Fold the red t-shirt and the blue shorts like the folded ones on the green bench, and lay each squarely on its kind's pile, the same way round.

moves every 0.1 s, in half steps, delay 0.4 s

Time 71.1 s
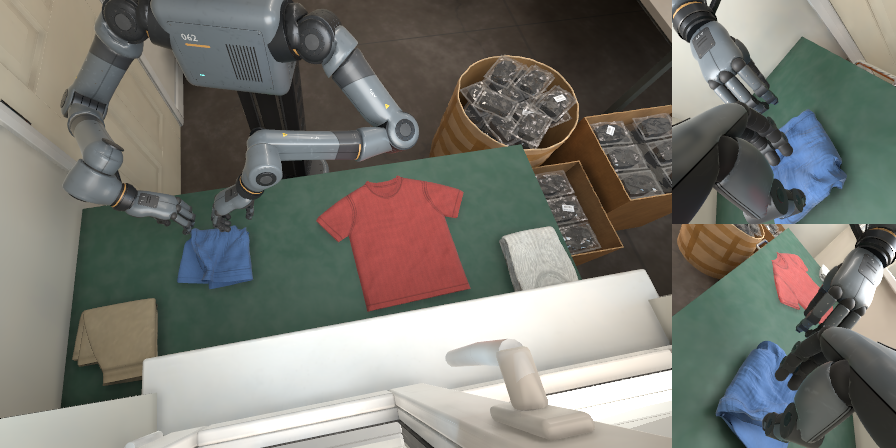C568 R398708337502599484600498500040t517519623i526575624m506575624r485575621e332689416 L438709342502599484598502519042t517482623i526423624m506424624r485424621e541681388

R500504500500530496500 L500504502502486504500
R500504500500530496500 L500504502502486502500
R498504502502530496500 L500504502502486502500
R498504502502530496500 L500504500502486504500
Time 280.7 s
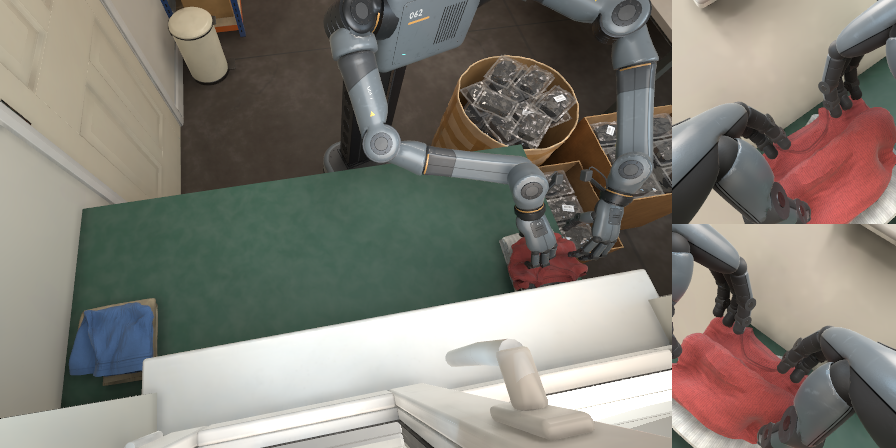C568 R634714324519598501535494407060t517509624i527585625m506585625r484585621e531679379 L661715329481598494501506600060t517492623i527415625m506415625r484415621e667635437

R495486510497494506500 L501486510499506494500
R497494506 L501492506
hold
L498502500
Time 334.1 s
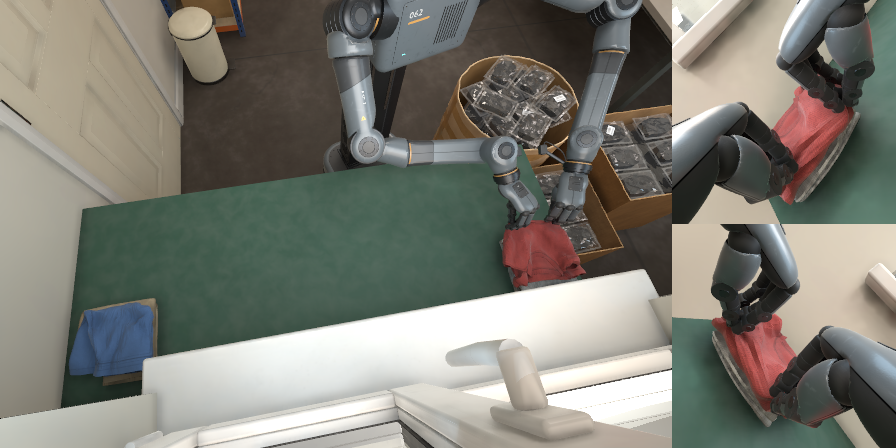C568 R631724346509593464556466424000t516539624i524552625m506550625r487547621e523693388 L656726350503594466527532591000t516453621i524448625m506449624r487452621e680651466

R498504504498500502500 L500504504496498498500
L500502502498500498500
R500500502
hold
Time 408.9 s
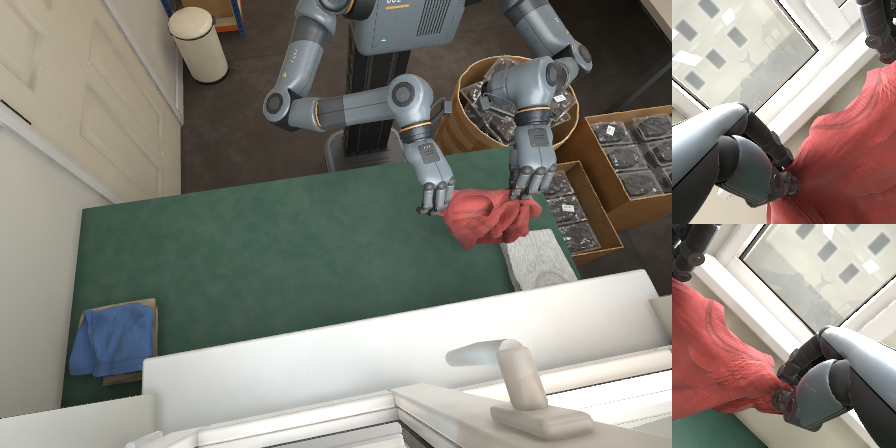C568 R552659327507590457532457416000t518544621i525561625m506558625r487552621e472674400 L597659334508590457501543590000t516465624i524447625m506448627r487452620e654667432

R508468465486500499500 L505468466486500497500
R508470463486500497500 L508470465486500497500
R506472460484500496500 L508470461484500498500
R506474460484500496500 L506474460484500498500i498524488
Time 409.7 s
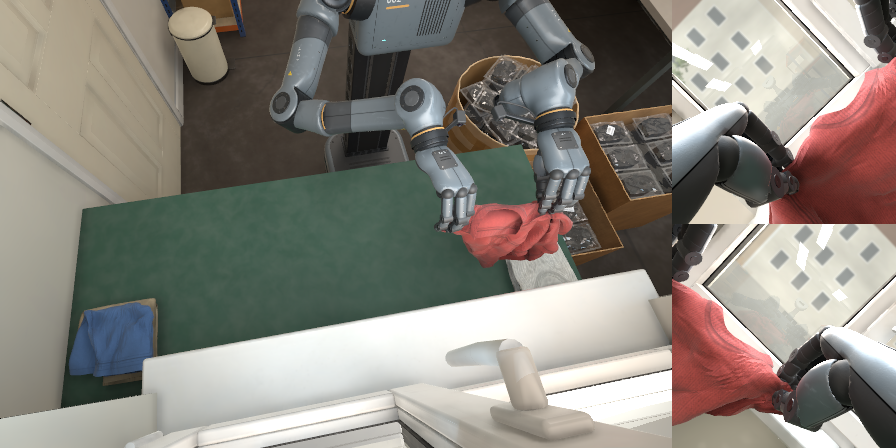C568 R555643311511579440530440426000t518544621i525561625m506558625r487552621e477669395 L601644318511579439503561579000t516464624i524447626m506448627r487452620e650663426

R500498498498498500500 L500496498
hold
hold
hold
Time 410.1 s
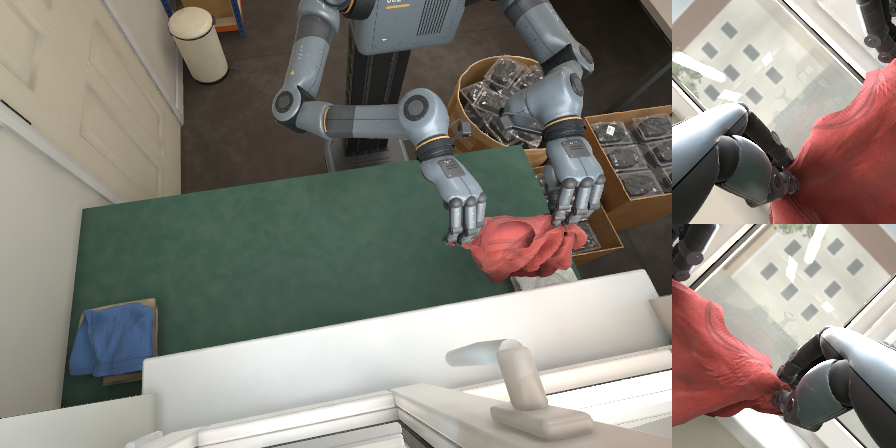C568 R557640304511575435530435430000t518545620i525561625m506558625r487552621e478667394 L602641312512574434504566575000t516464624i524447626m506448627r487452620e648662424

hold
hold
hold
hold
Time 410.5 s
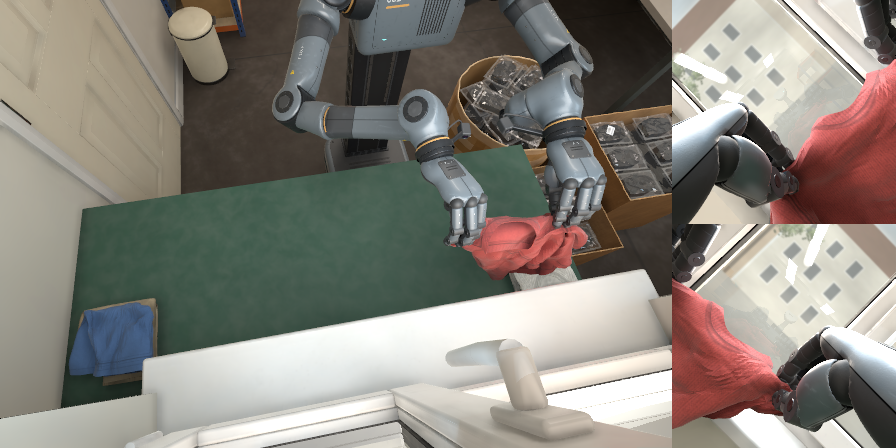C568 R557640304512574434530434431000t518545620i525561625m506558625r487552621e478667394 L602640312512574434504566575000t516464624i524447626m506448627r487452620e648662424

hold
R500498500
hold
hold
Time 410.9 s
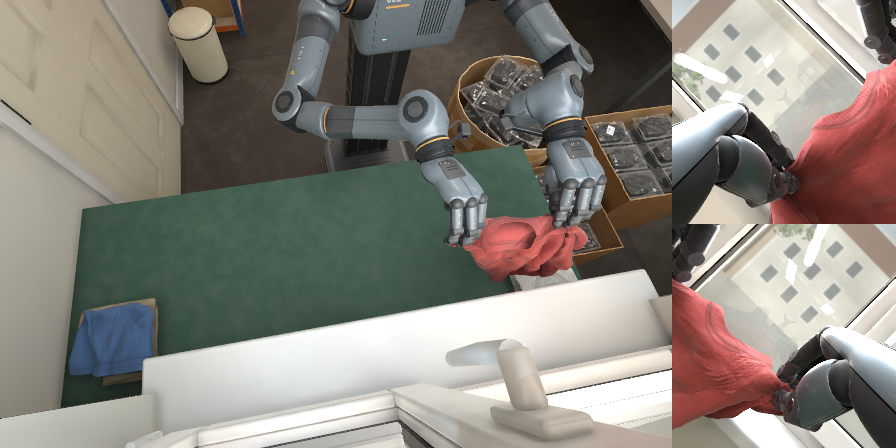C568 R557640304512575434530434431000t518545620i525561625m506558625r487552621e478667394 L602641312512574434504566575000t516464624i524447626m506448627r487452620e648662424

hold
hold
hold
hold
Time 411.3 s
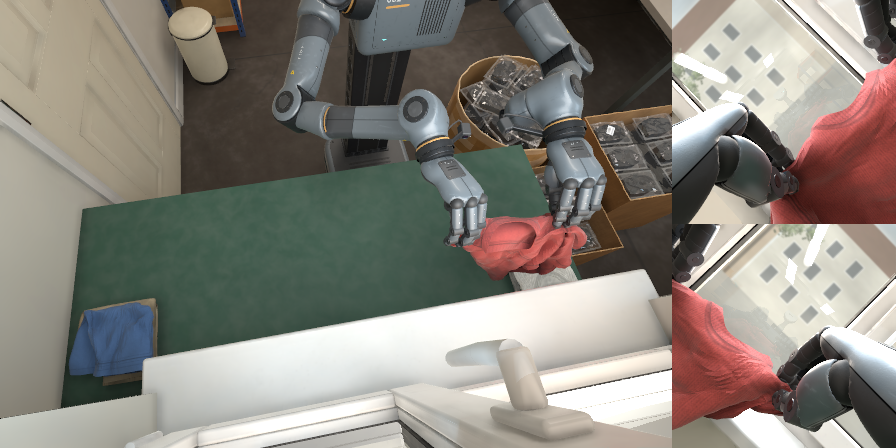C568 R557640304512575434530434431000t518545620i525561625m506558625r487552621e478667394 L602641312512574434504566575000t516464624i524447626m506448627r487452620e648662424

hold
hold
hold
hold
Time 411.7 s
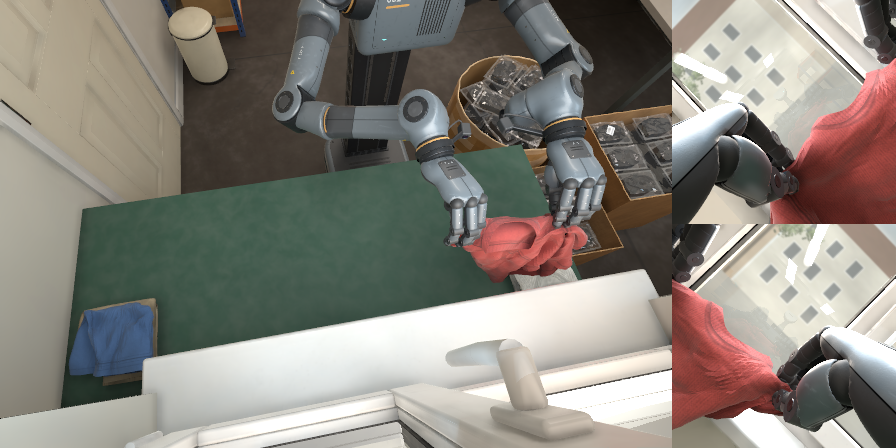C568 R557640304512575434530434431000t518545620i525561625m506558625r487552621e478667394 L602641312512574434504566575000t516464624i524447626m506448627r487452620e648662424

hold
hold
hold
hold
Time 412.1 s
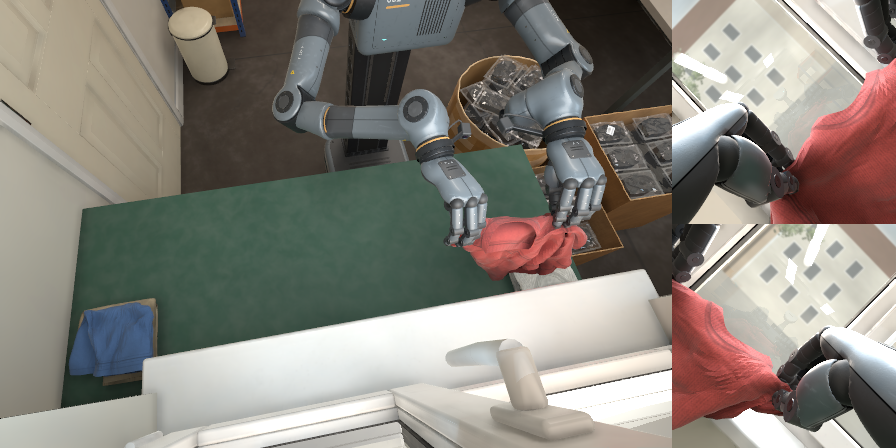C568 R557640304512575434530434431000t518545620i525561625m506558625r487552621e478667394 L602641312512574434504566575000t516464624i524447626m506448627r487452620e648662424

hold
R496512502 L498512500
R490526501502502500500 L494526499502500500500
R486538501506502501500 L488540501506500501500e498510502
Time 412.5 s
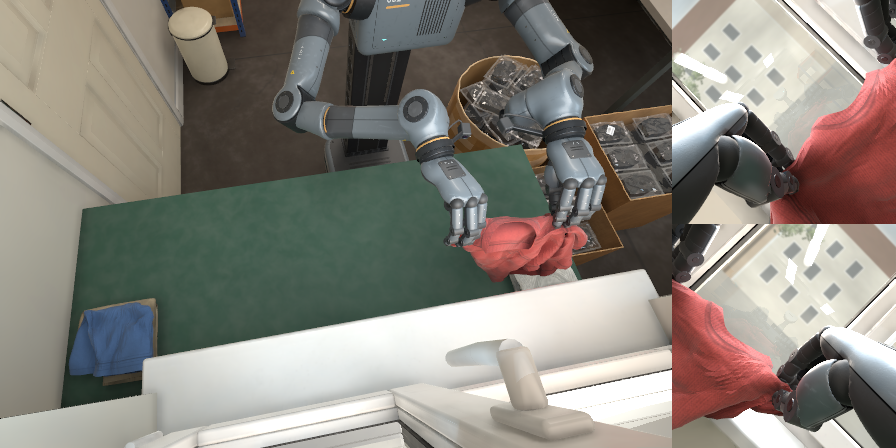C568 R557640304512575434530434431000t518545620i525561625m506558625r487552621e478667394 L602641312512574434504566575000t516464624i524447626m506448627r487452620e648662424

R486544503508500501500 L486548503508500501500e500512504
R487548505508500501500 L489548505508500501500
R489544507506500501500 L489546507508500501500
R489542511508500501500 L491542513508500501500
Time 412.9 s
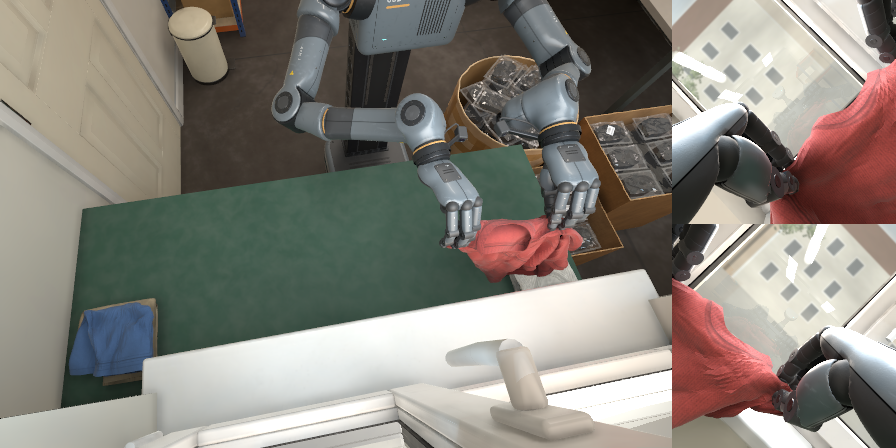C568 R555645304511576436530436429000t518545620i525561625m506558625r487552621e477669395 L600646312512576436504564576000t516464624i524447626m506448627r487452620e648664425

R490540517512500501500 L492540517510500503500
R493538525512500503500 L493538525512500503500
R493538533512500503500 L493538531512500501500
R494536538512500501500e480510516 L494536536512500501500
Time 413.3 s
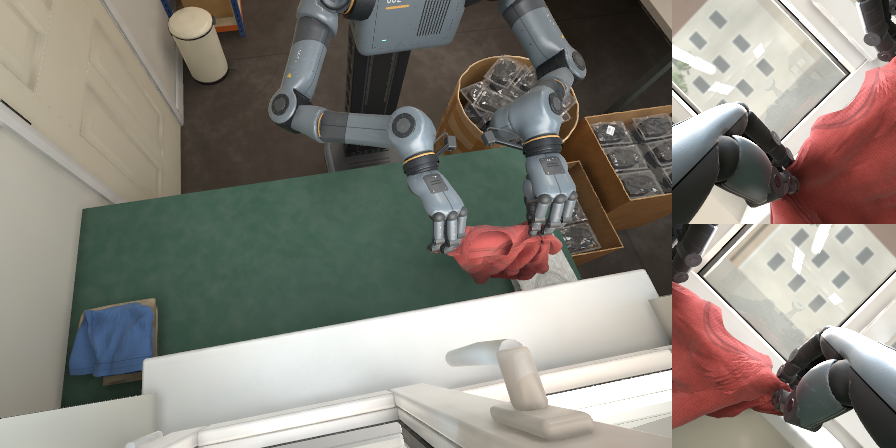C568 R552655306511580440530440426000t518544621i525561625m506558625r487552621e474674399 L598656314511580440503560580000t516464624i524447626m506448627r487452620e647668426

R492536539512500501500 L494536540512500501500
R492536541512500503500 L494536542512500501500
R494536542512500503500 L494536542512500503500e514510520
R494536540512500503500 L494536540512500503500
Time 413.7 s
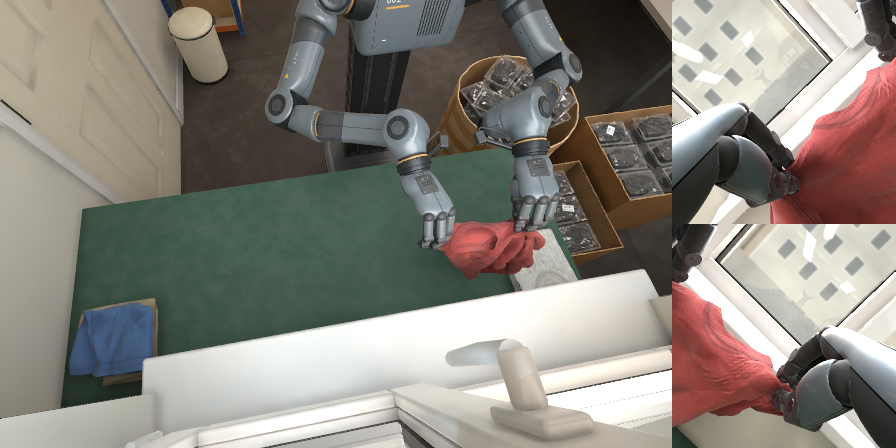C568 R551664313510585448531448421000t518544621i525561625m506558625r487552621e471676402 L596665320510585448502552585000t516464624i524447625m506448627r487452620e648671429

R494536538512500503500 L494536538512500501500
R492536535512500501500 L492536535512502501500
R492536535514500501500 L493536533512500501500
R492536535514500503500 L495536534512500501500
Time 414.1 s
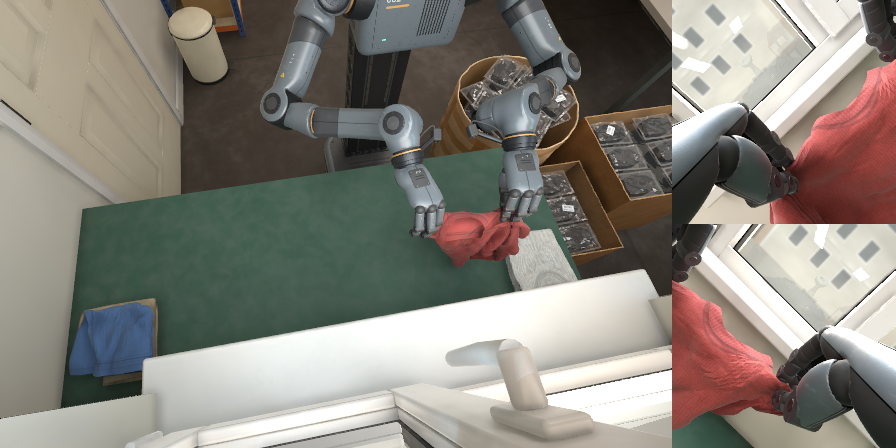C568 R549672322508589455532455417000t518544621i525561625m506558625r487552621e467680406 L595673330508589455501545589000t516464624i524447625m506448627r487452620e651674434

R494536536512500503500 L494536536512500501500t507459479
R494536536512500501500 L494536536514500501500
R494536536512502501500 L495536534512500503500
R494536536512500503500 L495536534512500503500
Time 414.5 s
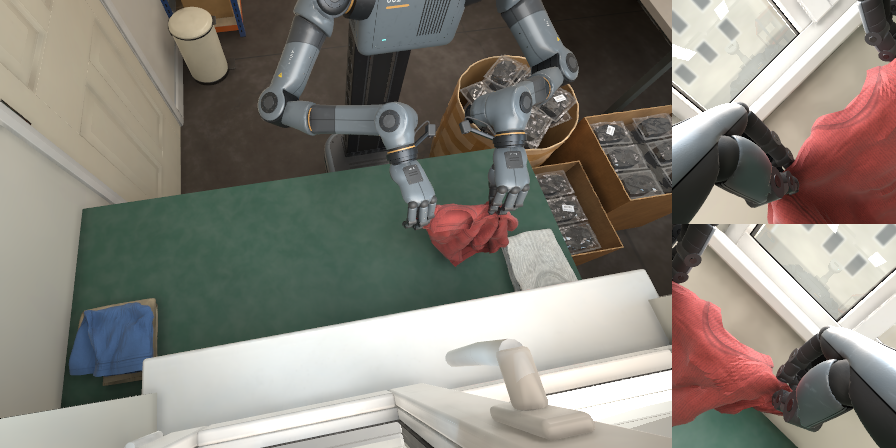C568 R548680330506593464533464413000t518544621i525561625m506558625r487552621e465683409 L593681338507593463501537593000t516464624i524447625m506448627r487452620e652677437

R494536536512500503500 L494536536512500501500
R492536535512500501500r500499500 L494536536512500501500e507506515
R492534535512500501500 L494536536512500501500
R494534536510500503500e486504517 L492536535512500501500
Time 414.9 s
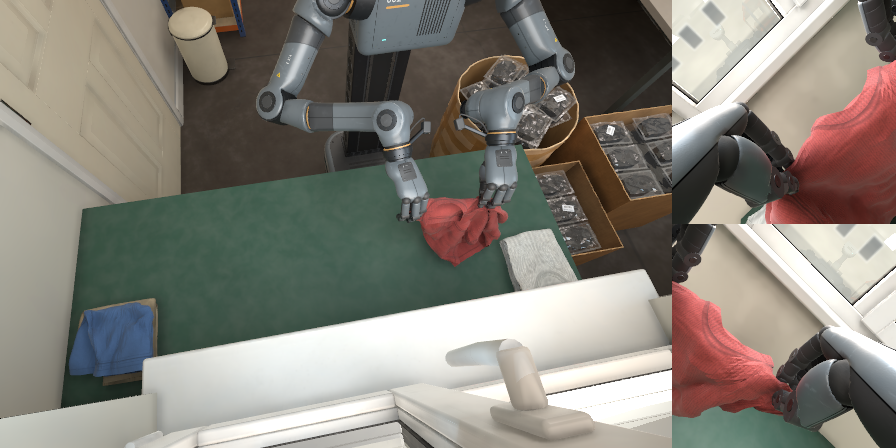C568 R546688338505596472533472410000t518544621i525561625m506558625r487552621e463686414 L592690346505596471500529596000t516464624i524447625m506448627r487452620e653680441

R494534536510500503500 L494534536510500501500
R492534535510500501500 L494536536510500501500
R492536535510500501500 L494536536510500501500
R492534537510500503500 L492534537510500503500
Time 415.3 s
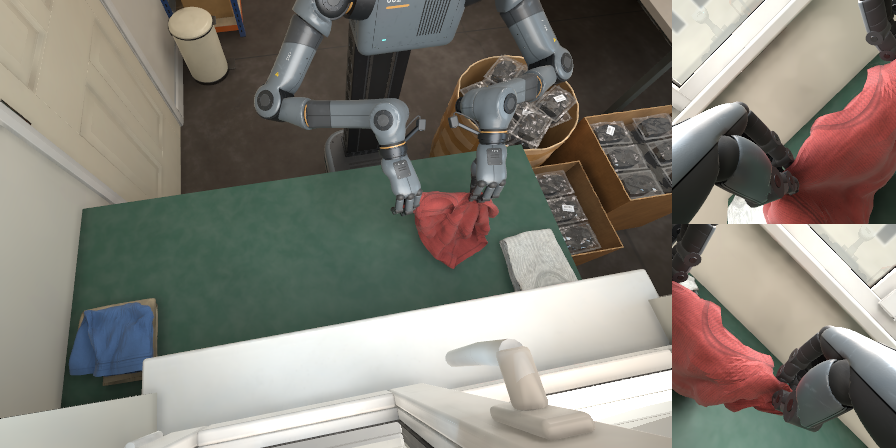C568 R545697346504598480533480408000t518544621i525561625m506558625r487551621e460688418 L590698354504598480500520598000t516465624i524447625m506448627r487452620e654683445

R492534537510500503500 L492534537510500503500
R494536538508500501500 L494536536510500501500
R494536536508500501500 L494536536510500501500
R494536536510500501500 L494536536508500501500
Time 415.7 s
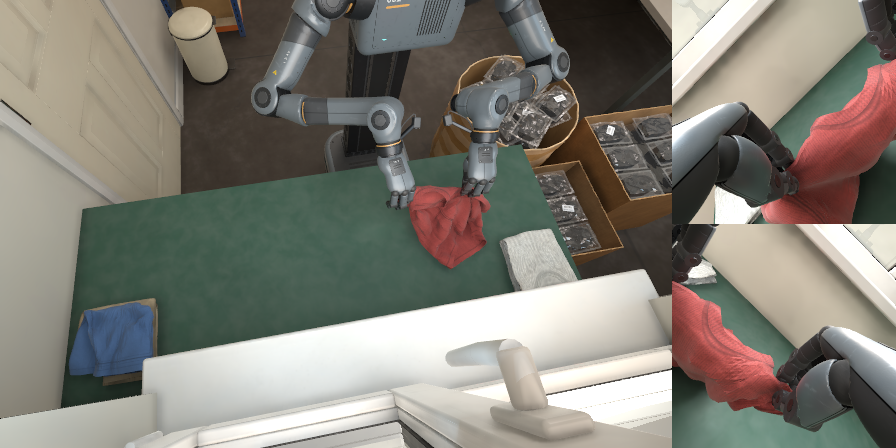C568 R543704354502599487533487407000t518544621i525560625m506558625r487551621e458690423 L589706362502599487500513599000t516465624i524448625m506448627r487452620e654686450

R494534536510500503500 L494536536508500501500
R494534538508500503500 L494536538508500501500
R492536537508500501500 L494536538508500501500e506506521
R492538535508500501500 L494536536508500501500
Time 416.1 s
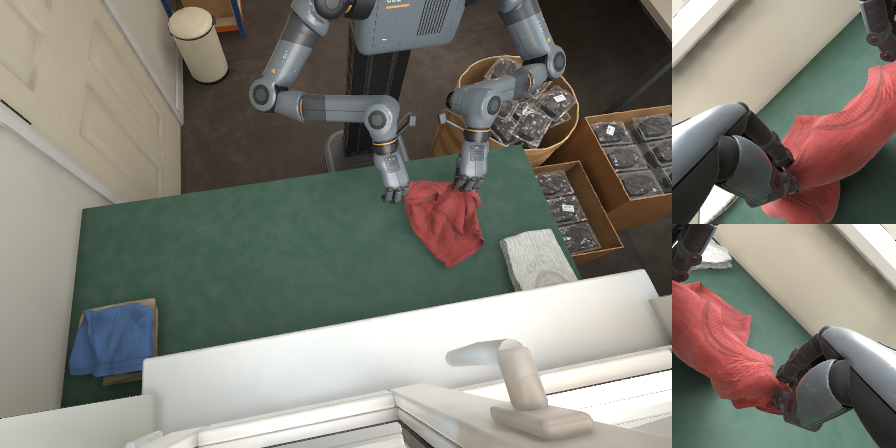C568 R542713363501600494533493406000t518544621i525560625m506558625r487551621e455692429 L587714370501600493500507600000t516465624i524448625m506448627r487452620e655688455

R494536536508500501500 L495536534508500501500
R494536536508500501500 L495536534508500503500
R493534533506500503500 L495534534506500503500
R493528527504500502500 L495528528506500501500
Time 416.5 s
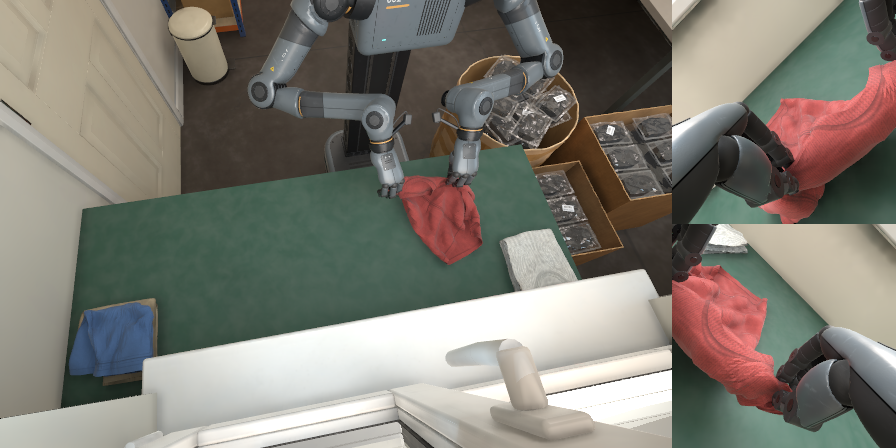C568 R541721371500600499533499406000t518544621i525560625m506558625r487551621e453694434 L586722379501600499500501600000t515465624i524448625m506449627r487452620e656690460

R496518518504500500500 L496520518
R499510508 L497510508
L500504502
R500500500i498476490
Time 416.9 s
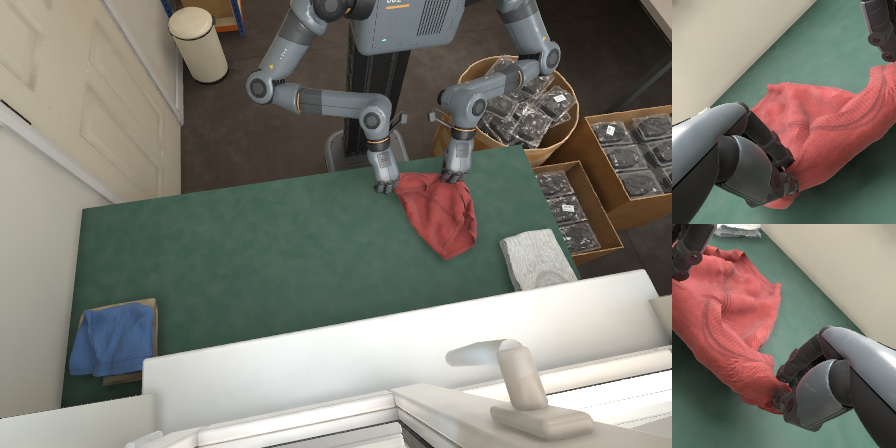C568 R539728378499600504533504406000t518544621i525560625m506558625r487551621e451695440 L585729386499600504500496600000t515465624i524448625m506449627r487452620e656692465

hold
hold
Rt504527485
hold
hold
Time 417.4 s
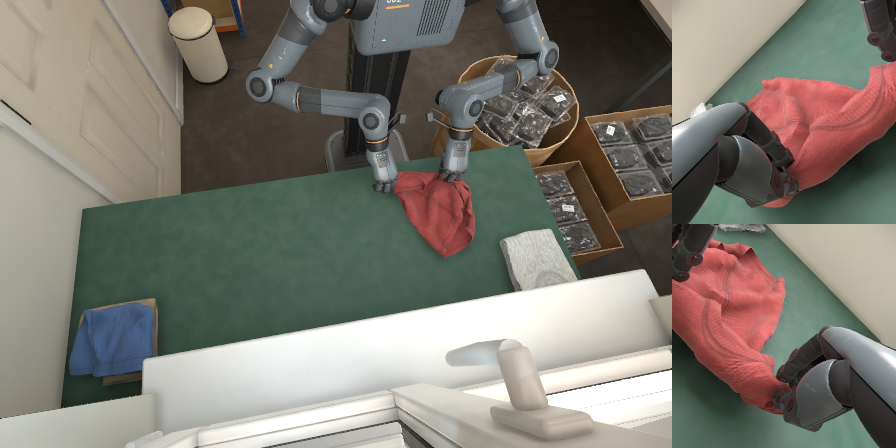C568 R539729379499600505533505406000t518544621i525560625m506558625r487551621e451695440 L585730387499600505500495600000t515465624i524448625m506449627r487452620e655692466

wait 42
R499506506 L499506506
R499514510502498500500e494496503 L499514510502502500500
R497520514e491496507 L498520516
R496524516502500500500e495498514 L496524516504500502500
R497520514502500500500e497500512 L497520514
R499514510 L499514512502500500500
R499508506502500500500
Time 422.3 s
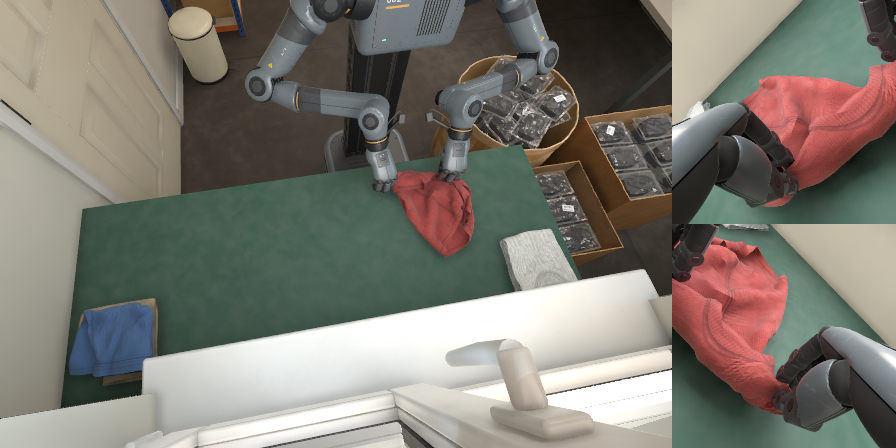C568 R539732381499600506534506406000t518544621i525560625m506558625r487551621e450694441 L584733389499600505500495600000t515465624i524448625m506449627r487452620e656693467

L500502502
hold
hold
hold
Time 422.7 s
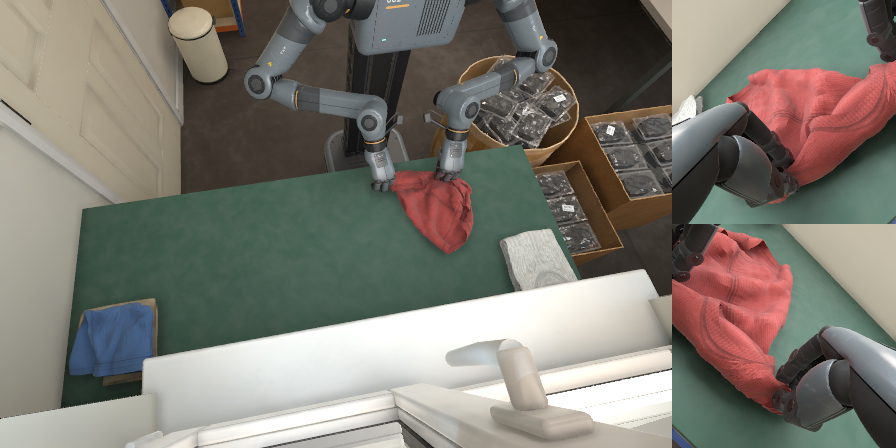C568 R539735383499600507534507406000t518544621i525560625m506558625r487551621e450694443 L584736391499600507500493600000t515465624i524448625m506449627r487452620e655693469

Rt503523488i498479491m500491495r500502500 L500502500t506464483i498519491m500512493r500498501
R500502500498498500500t501505497i500493496m500501498r499509501 L500504500t503484493i500501498m500498497r499488502
R498502502t499483502i501509499m500513500r498520500 L500504502t501509499i502484499m500483498r498478501
R498500504500500500500t499475503i501515500m500514500r498517500 L499502506t501518500i502479500m500479499r498475501
R499498506t499472503i502516500m500516500r499509499 L499498506t501522500i502480499m500481499r498482499
R499498506t499485501i501509500m500508500r499508500 L499498506t500513500m500485499r499487498
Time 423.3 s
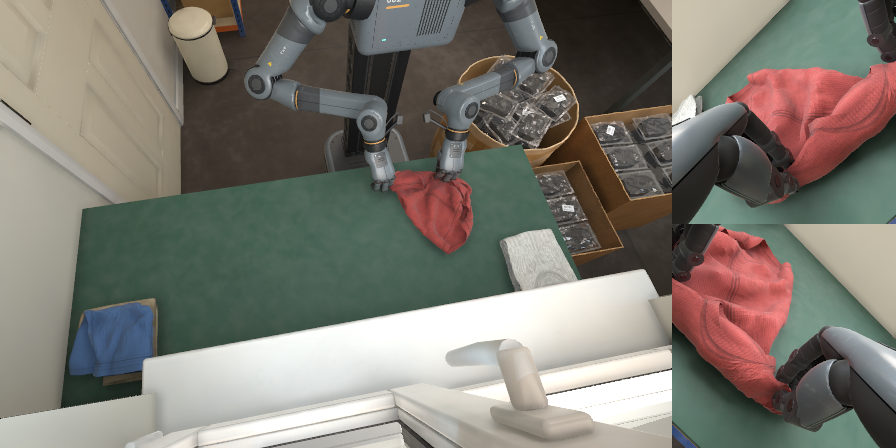C568 R539735383499600506534506406000t518544621i525560625m506559625r487554621e450694443 L584736391499600507500493600001t516464624i524447625m506447626r487449621e655693469

R499496508t500495500i500502500m500503500 L499496506t500504500i500497500m500493499r499492498
R499494508t500501500 L497496508m500499500r500496499
R499494508r500501500 L497494510t500499500m500503500r500502501
R497492508 L499490510m500503501r500504501
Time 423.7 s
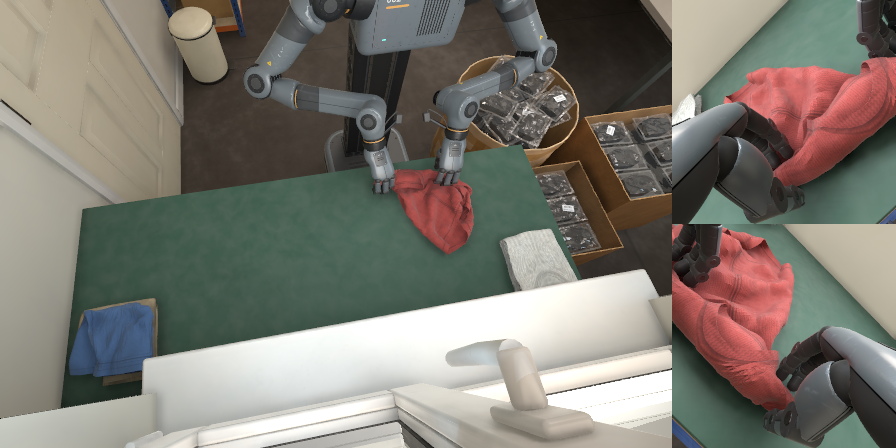C568 R538735384499600506534506406042t517517624i526576624m506575624r485571621e449694444 L584736392499600507500493600041t517482623i526425624m506424624r485425621e656693470

R497488508 L499488508
R497484506 L501484506
R498476502500498500500 L504476504500502500500r500501500
R496466498500496500500 L506466505498504500500e515484495
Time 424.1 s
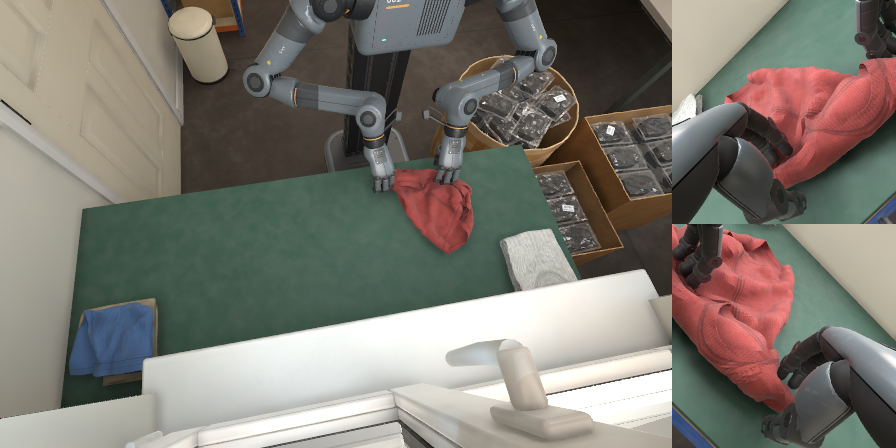C568 R538734386499600506535506406041t517518624i526575625m506575624r485575621e448694445 L583735394499600507500493600041t517482624i526425625m506424624r485423621e656693471

R491454487498492500500 L512456499498508500500
R487448473496488498500 L521448494496514500500
R481446454496482498500 L531444487494518499500
R474450439494478499500 L542446484494520499500
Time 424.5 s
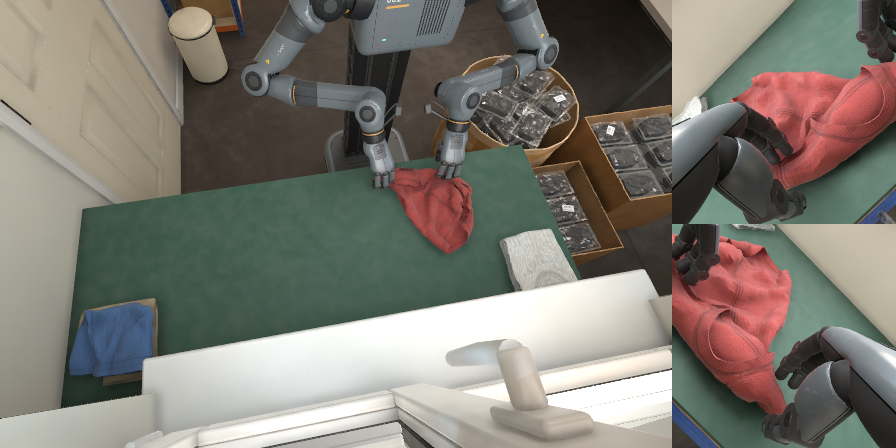C568 R537728387499600506536506407040t517518624i526575625m506575624r485575621e447693444 L584730395499600506502494600040t517482623i526425625m506425625r485425621e658692471

R471456429492478497500 L552456481494522499500
R467466424494478497500 L558466480494524499500
R467476428494480499500 L556476481494522499500
R470484437494482499500 L548484487496518500500
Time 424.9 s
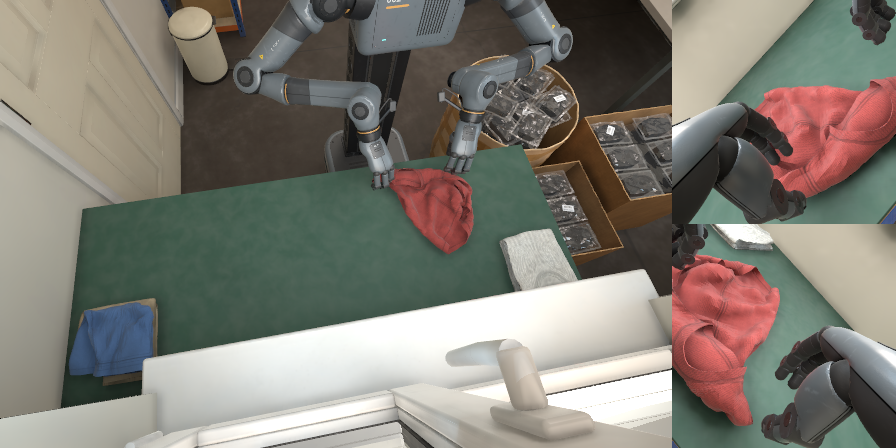C568 R533717377499600503548503412040t517518624i526575625m506575624r485575621e443686439 L591718393500600503514497599040t517482623i526425625m506425625r485425621e665683472

R477490453494486499500 L537490490496514500500
R483494470496490500500 L525494492496510500500
R491498485 L512498497
L504498500
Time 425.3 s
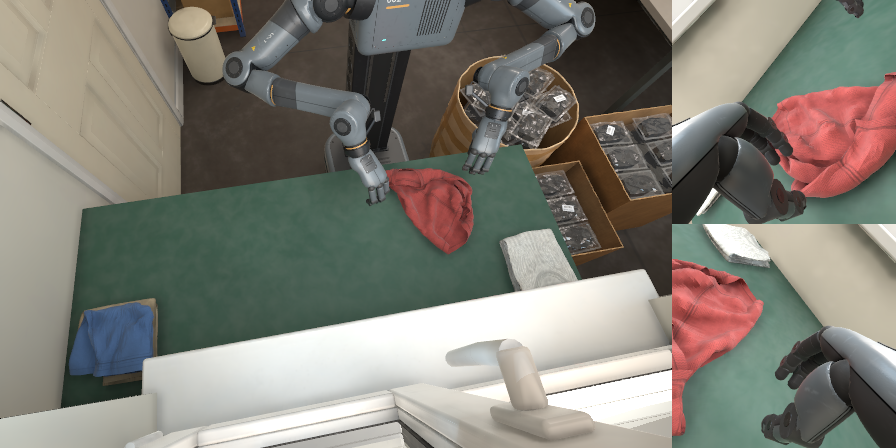C568 R526711362500600498561498421040t517518624i526575625m506575624r485575621e439678435 L602712389500600498530501595040t517482623i526425625m506425625r485425621e673670478

R500500500
hold
R500500500 L498500498t500501500i500499500m500499500r500499500
R504500498500498500500 L499500486500506500500
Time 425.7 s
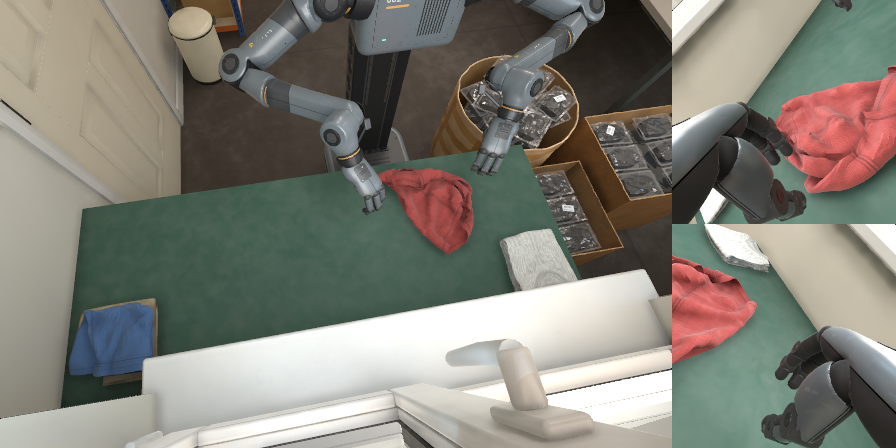C568 R524710357501600496564497424040t517518624i526575625m506575624r485575621e439676434 L606711388500600497535503594040t517482623i526425625m506425625r485425621e674666480

R511500495502498500500 L501500472502514498500
R515502491502496500500 L502502458502520498500
R519500490502496500500 L503502446502526500500
R521500492504496500500 L502502444502528500500
R521500492504494500500 L499502446502528500500
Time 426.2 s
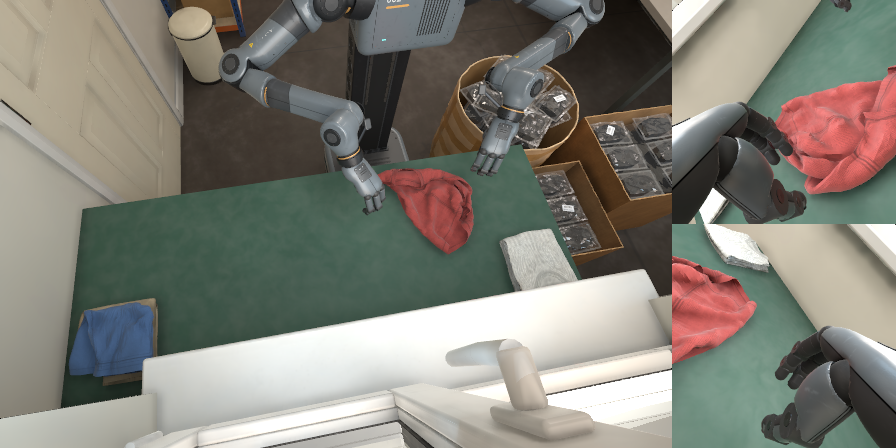C568 R525710357501600496565497424040t517518624i526575625m506575624r485575621e439676433 L606712386500600497538503593042t517482623i526424625m506424625r485424621e674666477

R519500490502494500500 L499504450502526500500
R519500490502496500500 L499504452502526500500
R521498492500496500500 L497506451502528500500
R521500492500496500500 L493508451500528500500
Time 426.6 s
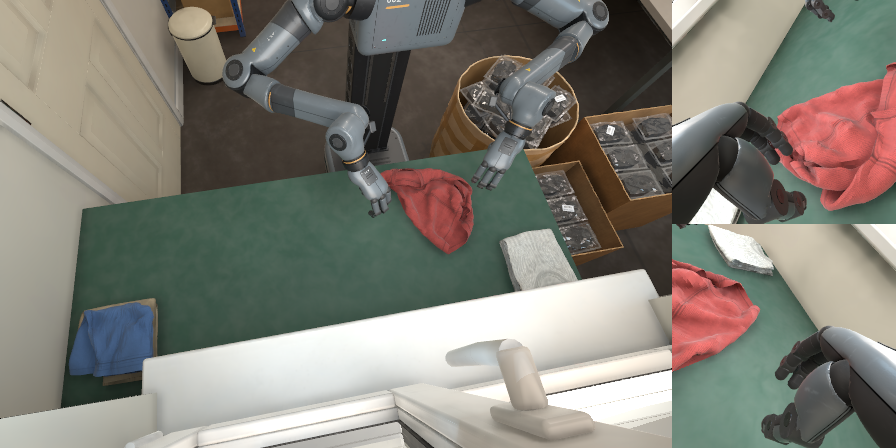C568 R529710355500600499567499426040t517518624i526575625m506575624r485575621e442677428 L606712375501600499555501584042t517482623i526424625m506424625r485424621e673666466

R521502492500496500500 L489514451500526500500
R521502492500494500500 L487518450500526500500
R521504492500494500500 L484522454498528500500
R523502492 L484526458498528500500
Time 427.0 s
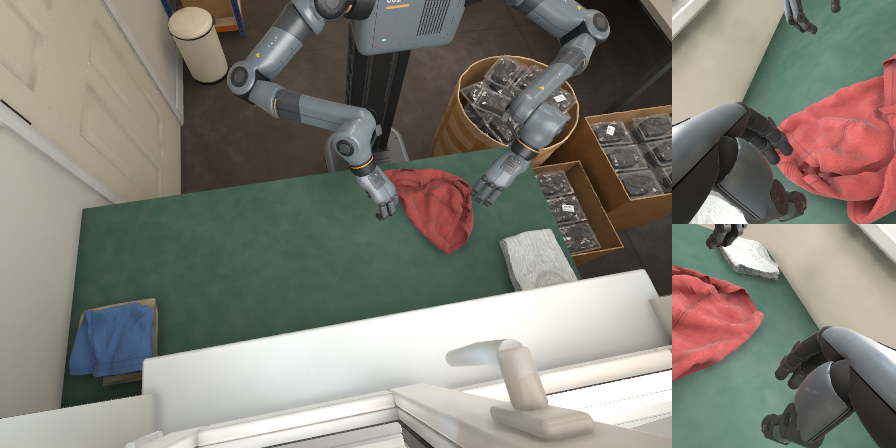C568 R533710353500600500570500429040t517518624i526575625m506575624r485575621e446678424 L606714364500600500571500570042t517482623i526424625m506424625r485424621e669666454

R523502494500496500500 L487528465500528500500
R521504494500494500500 L489530473500526500500
R523506494500494500500 L492538483500520500500
R522506496500496500500 L495544489498514500500
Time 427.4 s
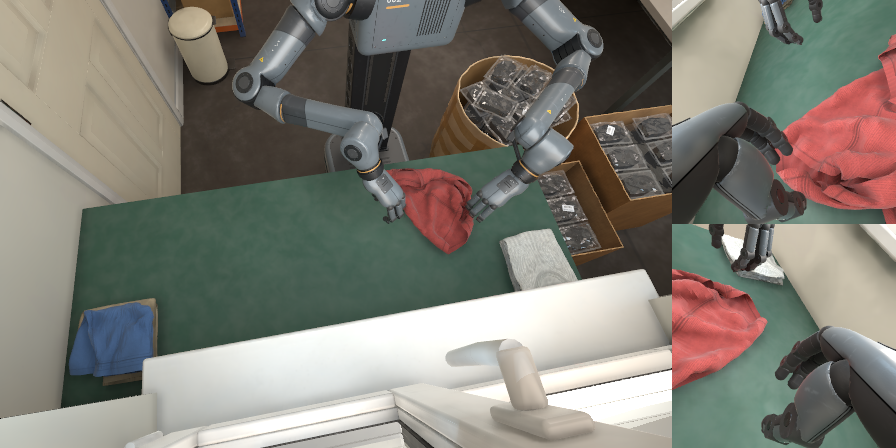C568 R538711351500600500573500431040t517518624i526575625m506575624r485575621e450679420 L602718353500600500584500554042t517483623i526424625m506424625r485424621e662669443

R520504498500496498500 L499540494498510500500
R514504499500496498500 L500530498500506500500
L500516500500504498500
hold
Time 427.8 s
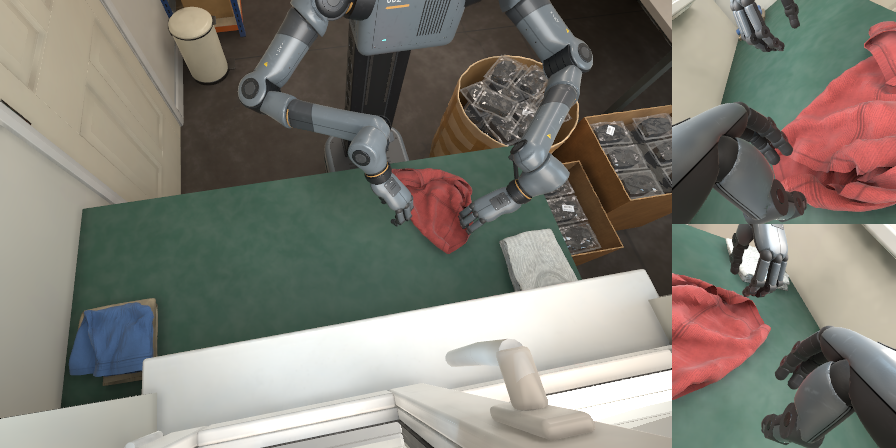C568 R543712350500600500575501434040t517518624i526575625m506575624r485575621e453680417 L600726348500600500592500538042t517483623i526424625m506424625r485424621e655672436

hold
hold
hold
L504510500500500502500
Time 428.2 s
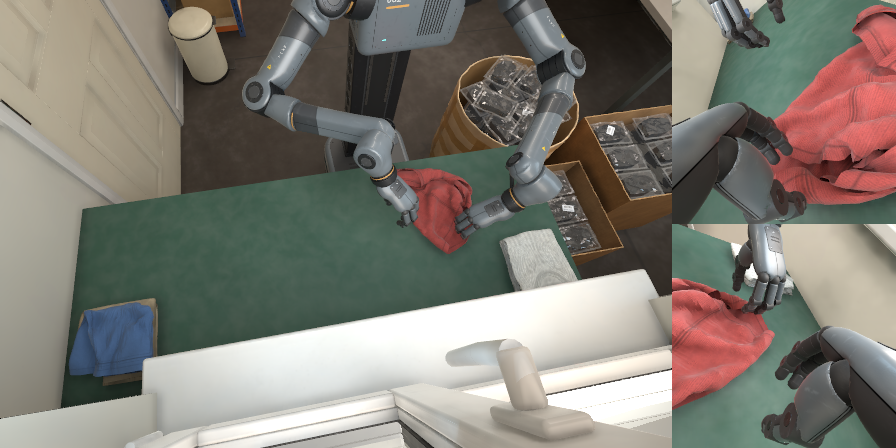C568 R546713350500600501577500436040t517518624i526575625m506575624r485575621e454681416 L600732347501600500594499534042t517483623i526424625m506424625r485424621e653673435

L506518503
L504522504500498502500
L502522502
L500516500500500500500
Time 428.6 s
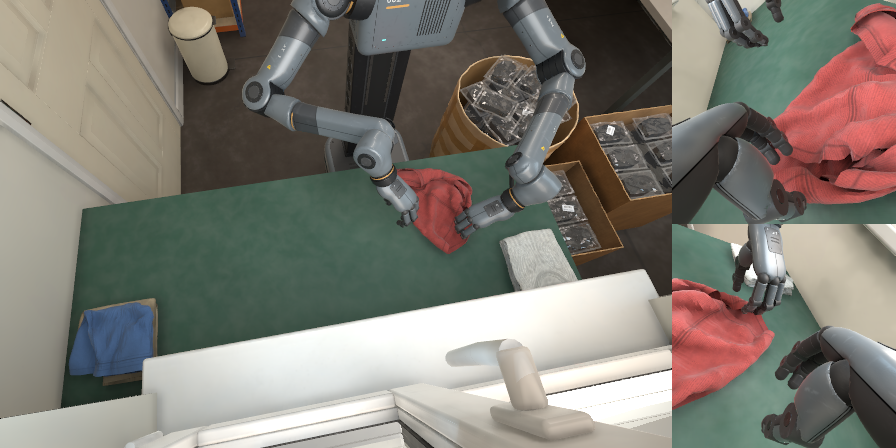C568 R546713350501600501577500436040t517518624i526575625m506575624r485575621e454681416 L600732347500600500594500534042t517483623i526424625m506424625r485424621e653673435

L500508500
hold
hold
hold
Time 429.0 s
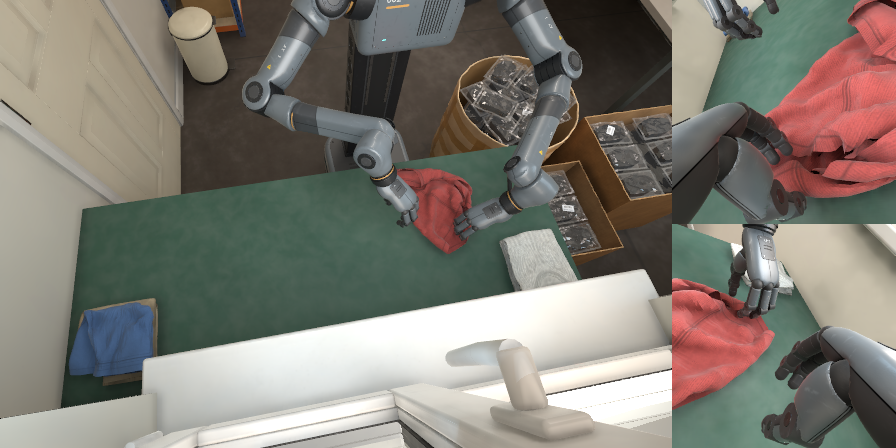C568 R546713350501600501577500436040t517518624i526575625m506575624r485575621e454681416 L601737348499600500594501534042t517483623i526424625m506424625r485424621e652675436

hold
L500500500
hold
Lt500495500i499506500m500506500r500505500
hold
Li499506500m500506500r500505500
Lt500496500i499506500m500506500r500505500
Lt500496500i499506500m500506500r500505500
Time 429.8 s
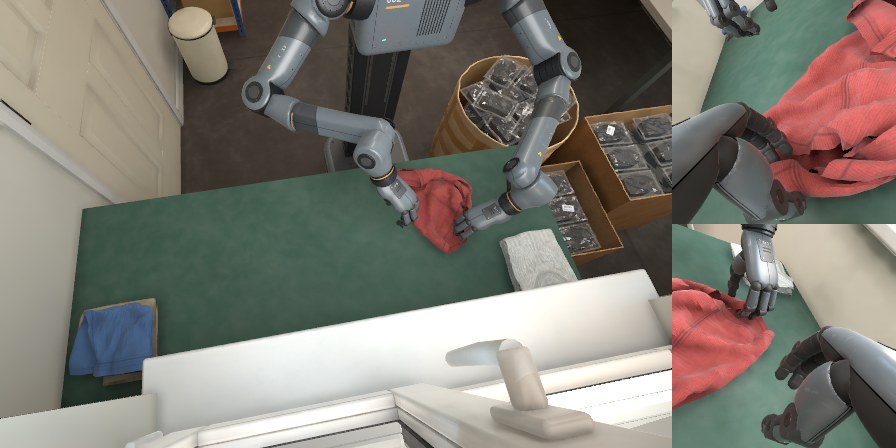C568 R546713350501600501577500436040t517518624i526575625m506575624r485575621e454681416 L601737348500600500594500534040t517482623i526425625m506425625r485425621e652675436

Lt500496500i499506500m500506500r500505500
Lt500496500i499506500m500506500r500505500
Lt500496500i499506500m500506500r500505500
Lt500496500i499507500m500506500r500505500
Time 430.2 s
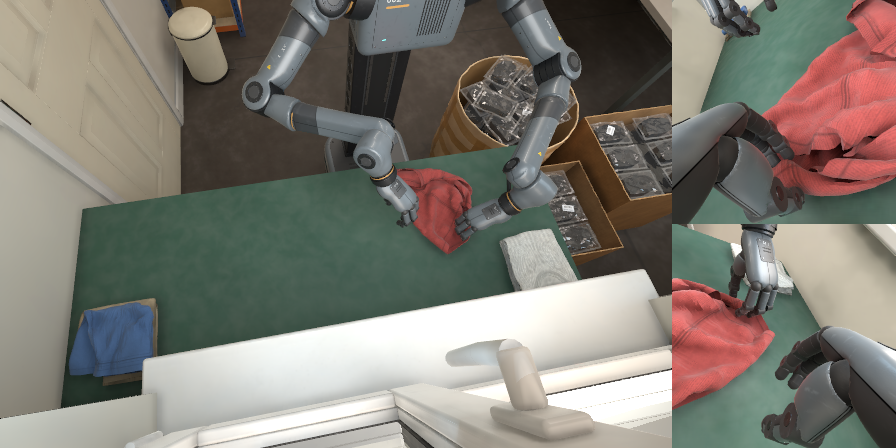C568 R546713350501600501577500436040t517518624i526575625m506575624r485575621e454681416 L601737348500600500594500534026t517476624i525434625m506433625r486432621e652675436

Lt500495500i499507500m500506500r500505500
Lt500495500i499507499m500506499r500505500
Lt500495500i499507499m500506499r500505500
Lt500495500i499506499m500506500r500505500
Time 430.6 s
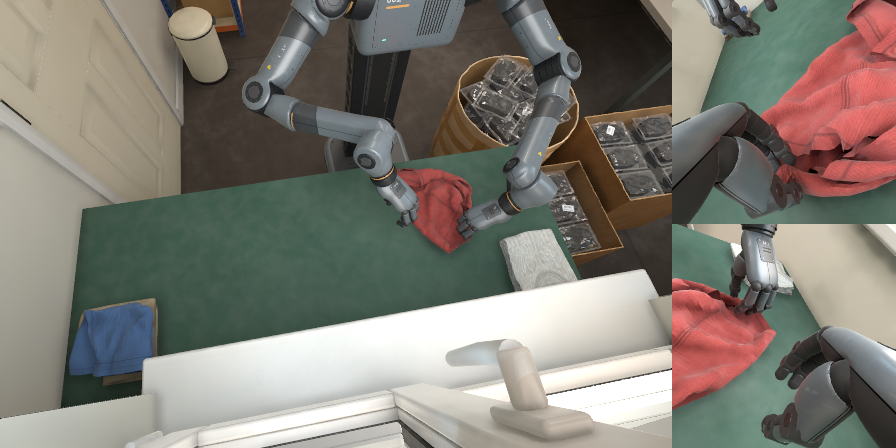C568 R546713350501600501577500436040t517518624i526575625m506575624r485575621e454681416 L601737348500600500594500534015t517472624i525441625m506440625r486438621e652675436

Lt500495500i500505499m500505500r500505500
Lt500494500m500505500r500505500
Lt500493500r500505500
Lt500492499r500505500
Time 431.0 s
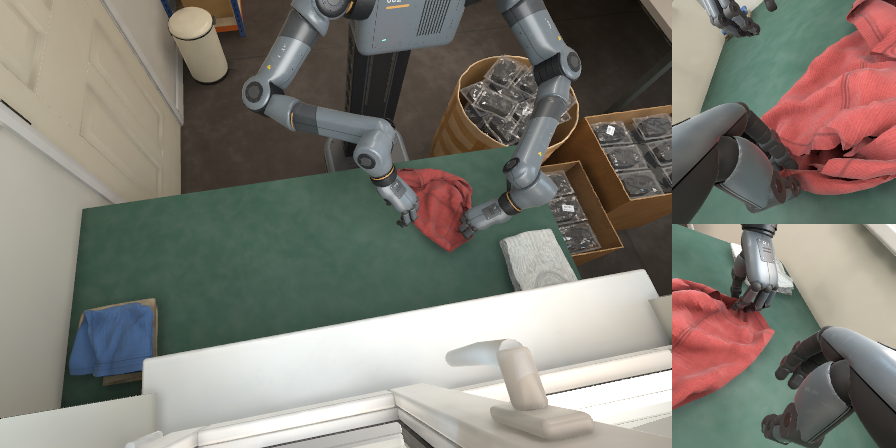C568 R546713350501600501577500436040t517518624i526575625m506575624r485575621e454681416 L601737348500600500594500534002t517466624i524449625m506448625r487444621e652675436

Lt502483495i499509497m500504498r500504500
Lt504470487i499518492m500509495
Lt506460479i498525488m500513493
hold
